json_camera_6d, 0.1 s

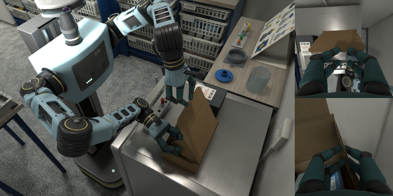R 117 187 798, 69 65 -31, -72 64 -27, 0, tips 18 -11 130, 19 3 130, -19 12 130, -19 -2 128. L 117 2 709, 28 73 62, -56 65 -51, 15, tips 19 16 131, 19 -16 131, -19 -16 131, -19 15 131. Base. Camera 855, -5 -64 -76
{"right": {"position": [0.117, 0.187, 0.798], "rotation": [-0.017, -0.409, -0.913, -0.723, 0.636, -0.271], "gripper": 0.000, "thumb": [0.018, -0.011, 0.130], "index": [0.019, 0.003, 0.130], "middle": [-0.019, 0.012, 0.130], "ring": [-0.019, -0.002, 0.128]}, "left": {"position": [0.117, 0.002, 0.709], "rotation": [0.783, 0.204, -0.587, -0.556, 0.653, -0.514], "gripper": 0.015, "thumb": [0.019, 0.016, 0.131], "index": [0.019, -0.016, 0.131], "middle": [-0.019, -0.016, 0.131], "ring": [-0.019, 0.015, 0.131]}, "base": [0.000, 0.000, 0.000]}

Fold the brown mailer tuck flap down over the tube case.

{"right": {"position": [0.117, 0.187, 0.798], "rotation": [-0.020, -0.412, -0.911, -0.724, 0.635, -0.271], "gripper": 0.000, "thumb": [0.019, -0.005, 0.128], "index": [0.019, -0.016, 0.117], "middle": [-0.020, -0.003, 0.124], "ring": [-0.020, 0.012, 0.121]}, "left": {"position": [0.124, 0.022, 0.730], "rotation": [0.784, 0.203, -0.587, -0.555, 0.654, -0.515], "gripper": 0.016, "thumb": [0.019, 0.015, 0.131], "index": [0.019, -0.015, 0.131], "middle": [-0.019, -0.015, 0.131], "ring": [-0.019, 0.015, 0.131]}, "base": [0.000, 0.000, 0.000]}
